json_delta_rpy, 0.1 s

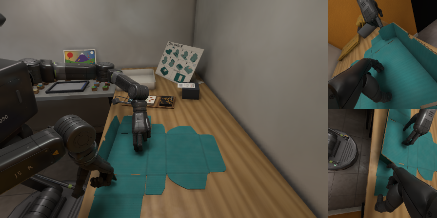R 463 -236 66, -20 -46 -86, 33 80 -50, 55, tips 16 19 106, 25 134 105, 6 44 75, -10 41 66, -21 39 60. L 562 43 17, 1 -1 -100, -15 99 -1, 70, tips 15 -3 124, 24 -88 125, 6 -88 125, -10 -41 65, -21 -40 58. Base. Camera 695 -546 539, -3 86 -51, 100 3 -1

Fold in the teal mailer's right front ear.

{"right": {"position": {"x": -1.8, "y": 13.5, "z": -0.1}, "grip": 0.60, "index": {"index_x": 1.0, "index_y": 2.8, "index_z": -2.9}}, "left": {"grip": 0.71}}
